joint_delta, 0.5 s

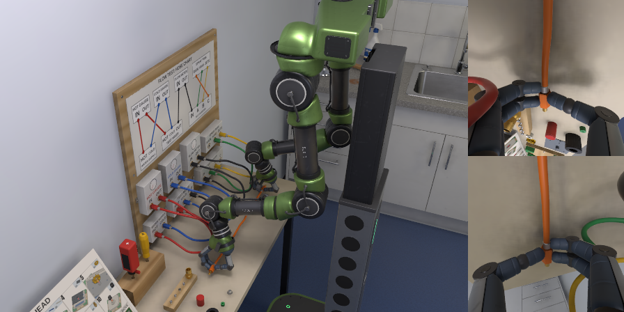R joints -19 -13 90 -4 -107 23, 322 -190 869, 22 -25 -94, 98 5 21, 7, tips 0 -10 125, 12 13 131, -12 14 131. L joints 7 -16 93 -16 -103 -2, 311 313 869, 21 26 -94, -98 2 -21, 7, tips 0 10 124, 12 -14 130, -12 -14 131. Torso joints 840. Base. Camera -260 1354 2106, 36 -76 -54, -91 -42 -1

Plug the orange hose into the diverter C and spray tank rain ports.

R478359716492463483493t500514491i500484490m500483490 L491364697501486459493t500485491i500516490m500517489 B500500500
